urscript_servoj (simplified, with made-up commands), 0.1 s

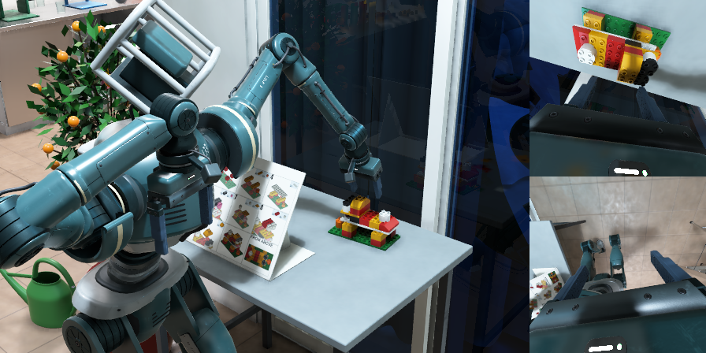R joints 130 54 -84 123 -48 107 -104, 279 -198 436, 0 0 -100, 1 -100 0, 110. L joints 10 123 -64 106 84 -33 -85, 213 670 144, 4 38 -92, -100 7 -1, 70. Torso joints 378. Base. Camera 963 -962 988, -51 76 -41, 83 55 -3
right: servoj([2.2687, 0.9497, -1.4636, 2.1461, -0.8359, 1.8733, -1.8122])
right: rq_move(0)
left: servoj([0.1829, 2.1397, -1.1137, 1.8463, 1.4590, -0.5845, -1.4769])
left: rq_move(92)
set_torso([0.378])
set_base([0.000, 0.000, 0.0000])

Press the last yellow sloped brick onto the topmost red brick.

left: servoj([0.2272, 2.2637, -1.1135, 1.9569, 1.5226, -0.6073, -1.5035])
set_base([0.000, 0.000, 0.0002])
